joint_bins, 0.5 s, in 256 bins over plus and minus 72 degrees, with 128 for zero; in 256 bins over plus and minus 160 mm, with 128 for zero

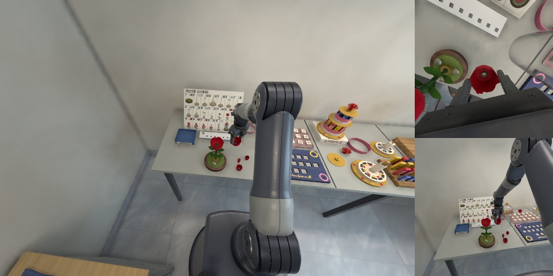R joints -5 52 75 0 52 -37, 577 42 150, 0 0 -100, 67 -74 0, 61. Torso joints 583. Base. Head 6 50. Camera 18 161 824, 63 6 -77, 10 -100 0

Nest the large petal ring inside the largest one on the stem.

123 109 127 128 148 141 139 128 128 128 128 128 128
